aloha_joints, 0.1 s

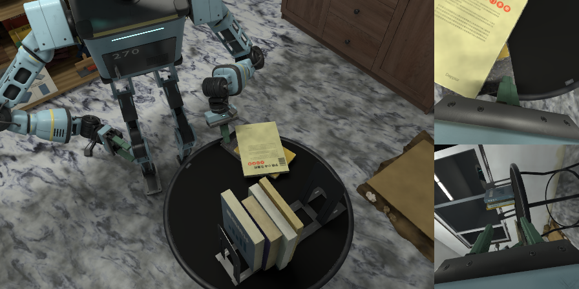R joints 64 58 -108 123 -85 -61 31, 363 -146 65, 84 54 0, 0 -1 -100, 59. L joints 36 33 -34 132 13 -97 -132, 412 208 35, 44 2 -90, 3 -100 -1, 0. Torso joints 374. Base. Camera 1188 -83 1100, -57 19 -80, 35 94 -3
[0.629, 0.584, -0.602, 2.309, 0.228, -1.695, -2.311, 0.00, 1.119, 1.005, -1.889, 2.145, -1.486, -1.068, 0.545, 0.54, 0.374, 0.000, 0.000, 0.000]

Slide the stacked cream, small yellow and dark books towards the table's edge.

[0.676, 0.476, -0.686, 2.248, 0.169, -1.738, -2.297, 0.00, 1.120, 1.004, -1.888, 2.142, -1.486, -1.066, 0.548, 0.54, 0.374, 0.000, 0.000, 0.000]
